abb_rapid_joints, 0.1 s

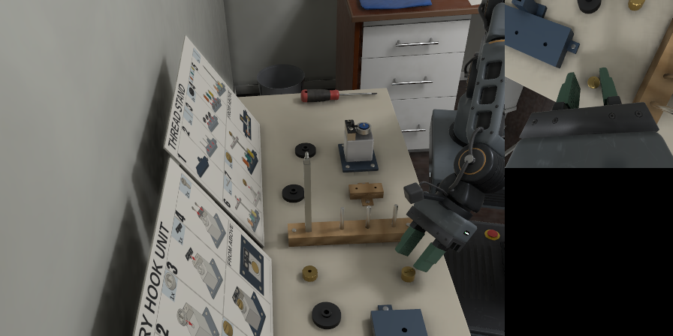R joints -81 28 97 -59 29 -97, 227 567 59, 50 51 -70, 70 -71 -1, 35. Torso joints 380. Base. Camera 289 1244 807, 24 -74 -63, -97 -24 -8
MoveAbsJ [-81.2,28.2,96.5,-59.0,29.0,-96.6], vmax, fine, tool0;
g_MoveTo 34.8;
Set_torso [380.4];
Set_base [0.0,0.0,0.0];

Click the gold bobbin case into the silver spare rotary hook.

MoveAbsJ [-81.1,28.5,96.4,-59.0,28.9,-96.6], vmax, fine, tool0;
